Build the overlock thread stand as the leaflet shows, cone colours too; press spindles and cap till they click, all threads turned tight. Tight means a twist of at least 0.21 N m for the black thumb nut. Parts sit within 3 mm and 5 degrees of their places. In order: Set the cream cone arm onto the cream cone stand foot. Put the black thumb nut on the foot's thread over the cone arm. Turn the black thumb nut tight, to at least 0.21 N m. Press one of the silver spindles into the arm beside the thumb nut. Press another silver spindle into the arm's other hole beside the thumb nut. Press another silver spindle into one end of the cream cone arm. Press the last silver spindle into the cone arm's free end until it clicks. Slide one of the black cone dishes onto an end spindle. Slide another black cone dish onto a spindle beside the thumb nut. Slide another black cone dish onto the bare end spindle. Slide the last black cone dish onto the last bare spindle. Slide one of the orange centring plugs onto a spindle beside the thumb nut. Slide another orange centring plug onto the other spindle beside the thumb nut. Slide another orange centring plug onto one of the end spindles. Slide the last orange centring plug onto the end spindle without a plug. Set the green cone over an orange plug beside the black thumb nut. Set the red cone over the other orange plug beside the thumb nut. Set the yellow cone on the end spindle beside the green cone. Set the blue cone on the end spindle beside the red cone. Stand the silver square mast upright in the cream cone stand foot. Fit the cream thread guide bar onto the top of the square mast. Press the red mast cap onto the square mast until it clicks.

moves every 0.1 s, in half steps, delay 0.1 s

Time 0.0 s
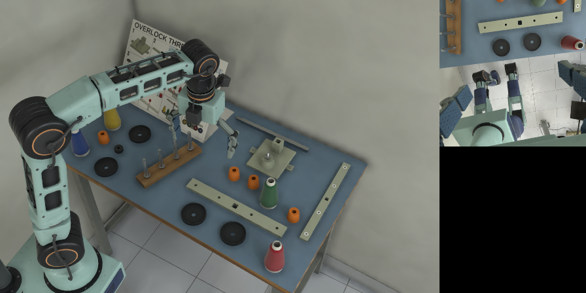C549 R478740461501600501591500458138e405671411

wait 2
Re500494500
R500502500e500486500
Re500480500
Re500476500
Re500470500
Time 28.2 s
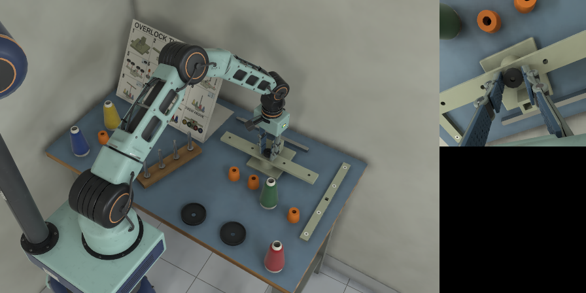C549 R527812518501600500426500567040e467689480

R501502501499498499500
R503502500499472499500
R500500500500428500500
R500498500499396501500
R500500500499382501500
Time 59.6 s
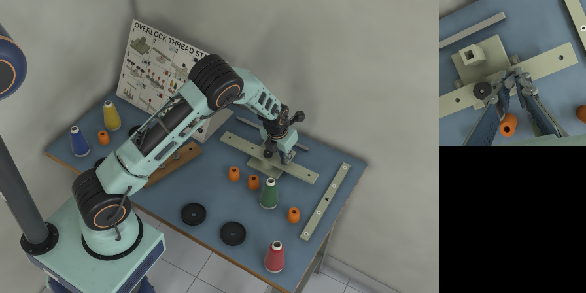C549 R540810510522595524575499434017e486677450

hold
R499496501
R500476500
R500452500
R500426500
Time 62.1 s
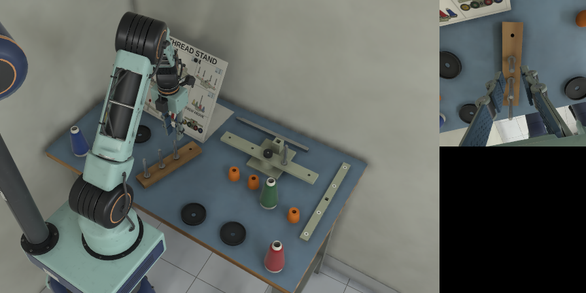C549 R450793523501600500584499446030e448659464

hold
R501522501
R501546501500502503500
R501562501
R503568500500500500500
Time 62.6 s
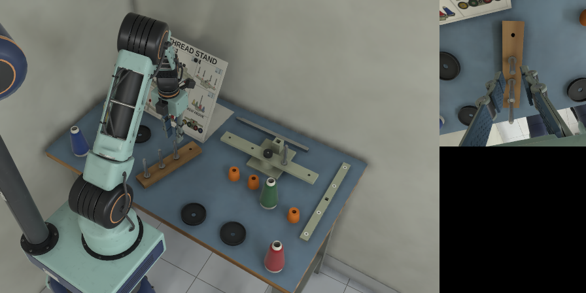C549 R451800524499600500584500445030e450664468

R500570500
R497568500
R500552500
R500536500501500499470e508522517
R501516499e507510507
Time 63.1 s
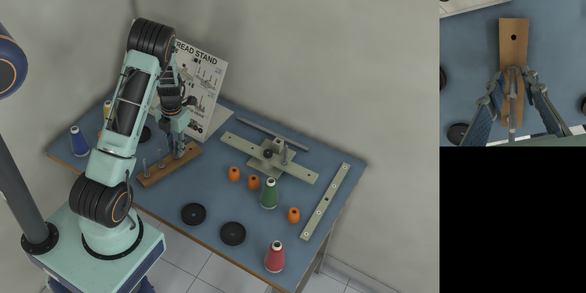C549 R451817524500600500584500445029e451673477

Re501502501
R500500500
hold
hold
R500498500
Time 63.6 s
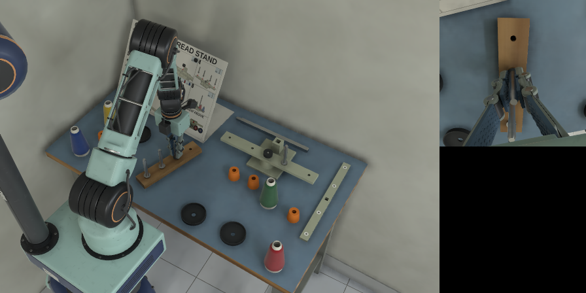C549 R451818524500600500584500445010e452673477

R500486500
R501474499
R508468500
R518470502
R545474504
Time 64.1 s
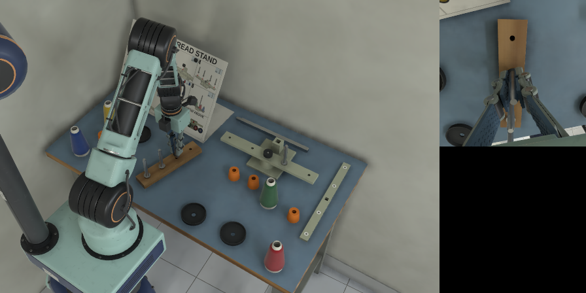C549 R452812524500600500584500445010e452670474

R575476504
R599472503
R609470505
R613468507
R619468507
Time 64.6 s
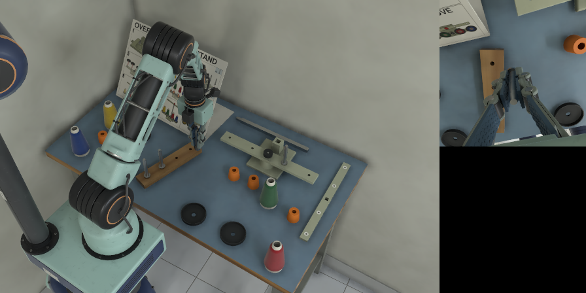C549 R475805525500600500584500445010e465670466

R619480507
R619494507
R612506505
R600512505
R571514502
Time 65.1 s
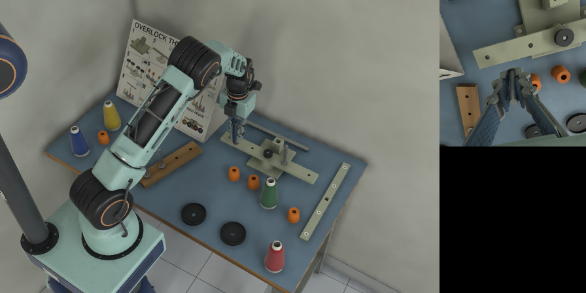C549 R506802526500600500584500445010e478680464

R548510502
R521504502
R506500503501500499500
hold
hold
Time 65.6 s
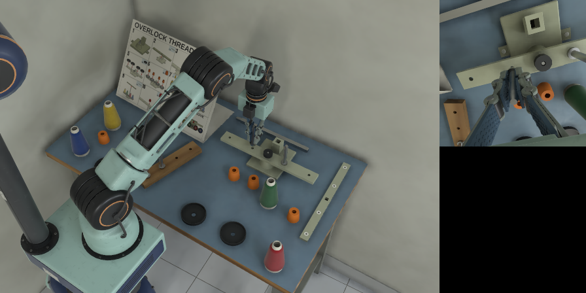C549 R515804527500600500584500445010e481683464

R500510500
R499520501499500499500
R499522501
R499518501
R501520499
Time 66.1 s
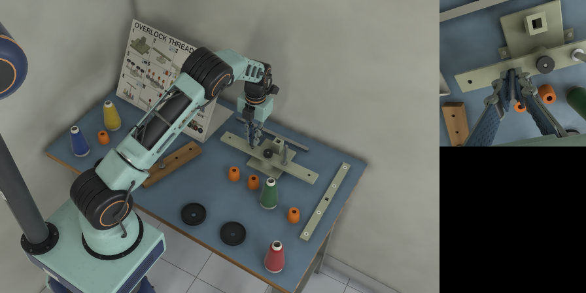C549 R515807527501600500584499445010e481685466

R501524499
R500524500
R500526500
R500528500
hold
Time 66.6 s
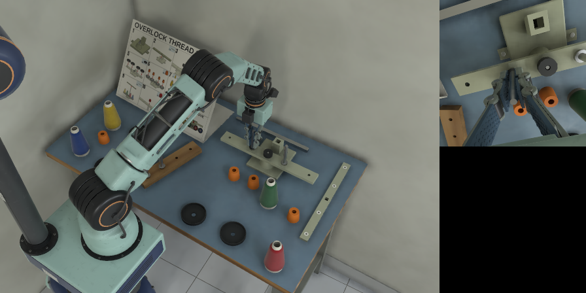C549 R515810527501600500584499445010e481687466

hold
hold
R500510500
R500502500499500501513
R500500500
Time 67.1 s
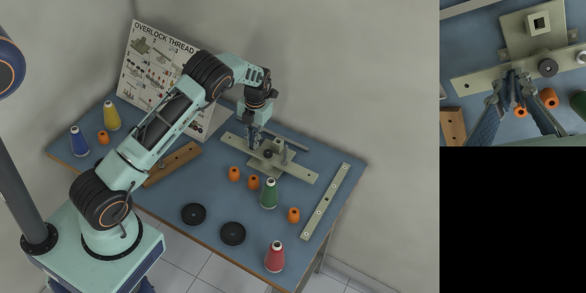C549 R515811527501600500584499445010e481687466

hold
hold
R500496500
R500476500
R500452500e495472480
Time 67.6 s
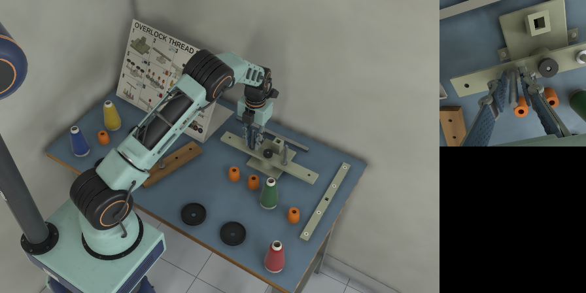C549 R515810527501600499584499445024e481686466

R500424500
R499410499
R487422498500498500500
R470446495500496500500
R435474489499492501500
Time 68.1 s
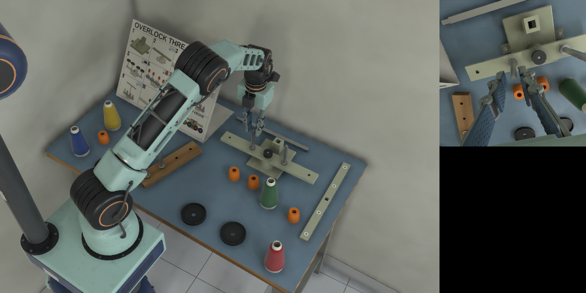C549 R513791527501600500584499446024e476674460

R402492482499486501500
R379502479500484500500
R369504477500484500500
R369506477499482501500
R371506479500482503506
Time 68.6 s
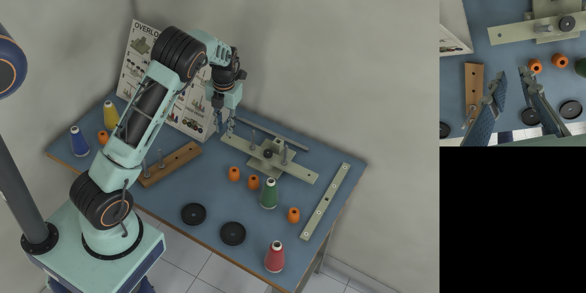C549 R484789522502600500590499457024e463662457

R369508477500482503500
R372510477499484501500e458480501
R375514477499484501500
R389514481499484501500
R414512484500488503500
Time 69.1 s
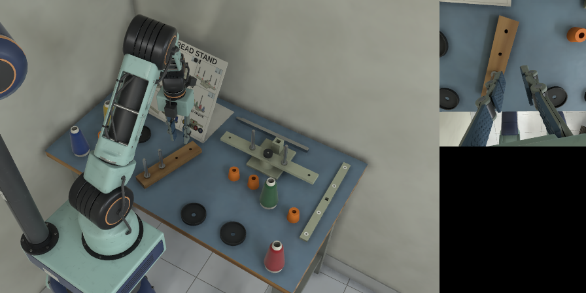C549 R450792515501600500596499472030e450656458

R444508490500492503500
R475504496
hold
R500500500
hold
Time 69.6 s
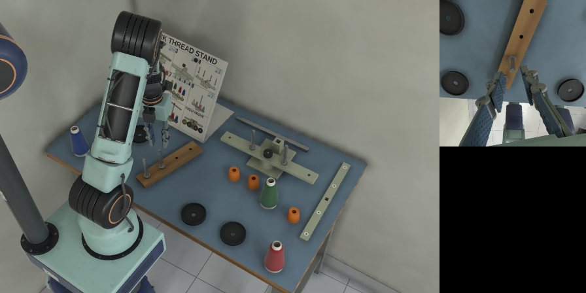C549 R439793514500600500597500477030e447655459

R500504500
R500522500
R500542500
R500560500
R500568500
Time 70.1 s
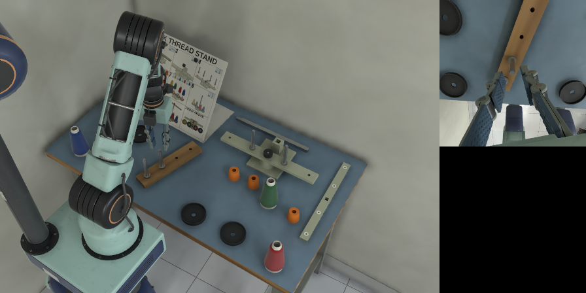C549 R439800514500600500597500477030e448660464

R499572501
R500568500
R500550500
R500534500501500499470
R500516500
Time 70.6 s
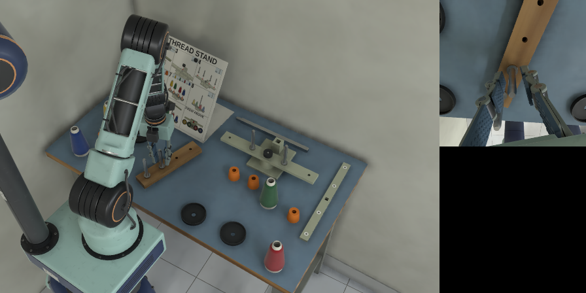C549 R439816514500600500597500477030e447669475

R500504500500500500500
R500500500
hold
hold
hold
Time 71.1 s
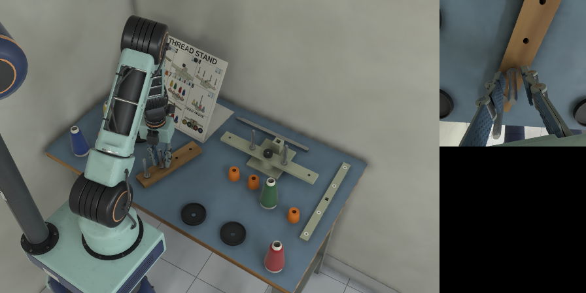C549 R439818514500600500597500477025e447669475

hold
hold
hold
R500498500
R500486500
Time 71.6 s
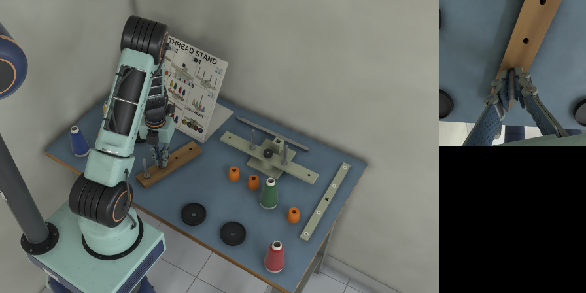C549 R439818514500600500597500477010e447669475

R501474499
R507468502500498500500
R517470506500496500500
R539474518500490500500
R563476529500484500500
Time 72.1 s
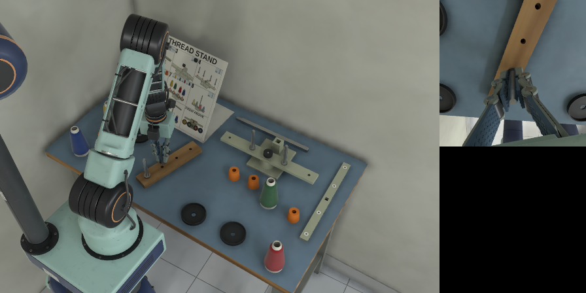C549 R442811515500600500598500480010e450665470

R585474538500478500500
R599470544500474500500
R603468546500474500500
R605468547501472499500e562526481
R605480547501472499500
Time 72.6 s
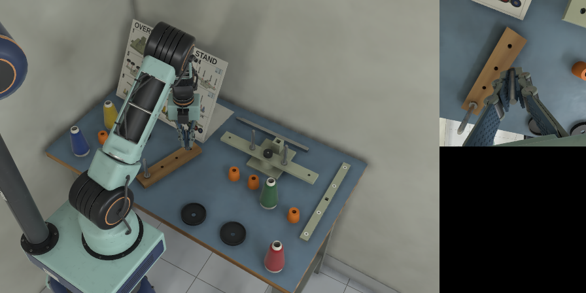C549 R467803526500600500600500502010e467670465

R606494546501472499500
R599508544501474499500
R589514540501476499500
R563512529501482499500
R540510520501488499500
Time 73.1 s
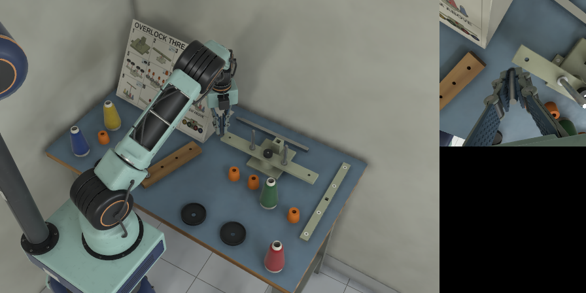C549 R493803537500600500597500525010e479684467

R517506509
R504500502
hold
hold
R499514501
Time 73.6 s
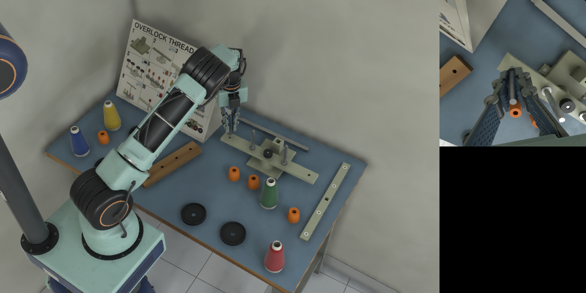C549 R496804539501600501596499529010e480685467

R497524503
R497530503
R499526501500500500500
R500528500
R500528500
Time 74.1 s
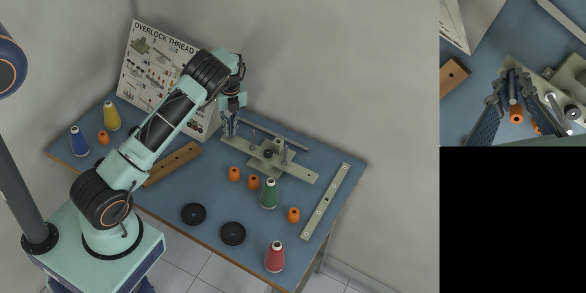C549 R496809539500600500596500529010e480689469

R500528500
R500526500
hold
hold
R500510500
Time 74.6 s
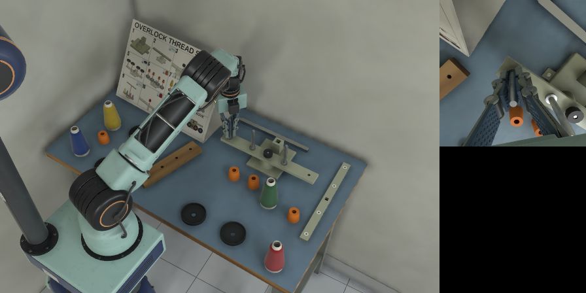C549 R496811539501600500596499529010e480690470

R500502500499500501513
hold
hold
R500498500
R500494500
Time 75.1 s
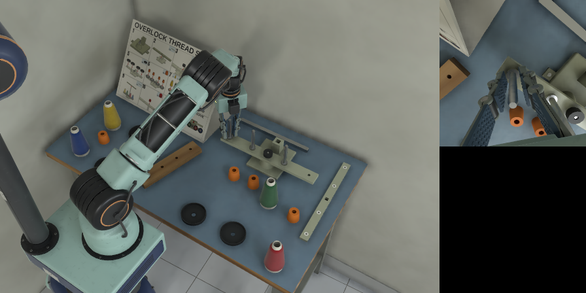C549 R496811539500600500596500529024e480690470

R500476500
R500452500
R500424500
R499410499
R489422494500502500500e488456473
